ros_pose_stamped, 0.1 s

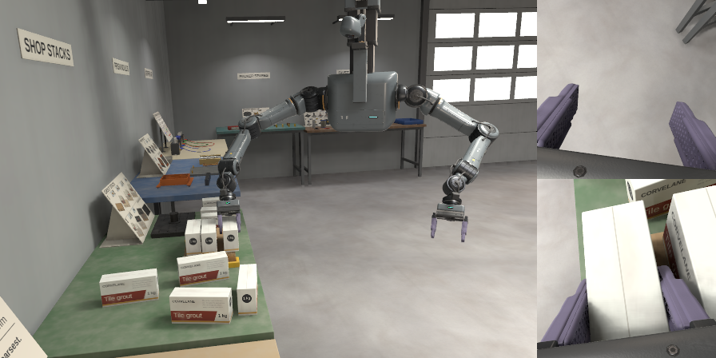R 625 -464 123, 57 27 -77, 42 -91 0, 62. L 490 368 109, 60 -12 -79, -20 -98 0, 94. Base. Camera 2085 186 688, -93 -30 -22, -30 95 -4
right_pose: {position: {x: 0.6253, y: -0.4639, z: 0.1233}, orientation: {x: -0.919, y: -0.205, z: -0.328, w: 0.073}}
right_gripper: {position: 0.0623}
left_pose: {position: {x: 0.4895, y: 0.3678, z: 0.1093}, orientation: {x: 0.941, y: -0.093, z: 0.323, w: 0.032}}
left_gripper: {position: 0.0940}
base: {forward: 0.0000, left: 0.0000, turn_left: 0.000}

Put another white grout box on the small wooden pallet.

right_pose: {position: {x: 0.6276, y: -0.4667, z: 0.1182}, orientation: {x: -0.917, y: -0.209, z: -0.332, w: 0.074}}
right_gripper: {position: 0.0774}
left_pose: {position: {x: 0.4907, y: 0.3670, z: 0.1095}, orientation: {x: 0.941, y: -0.093, z: 0.324, w: 0.032}}
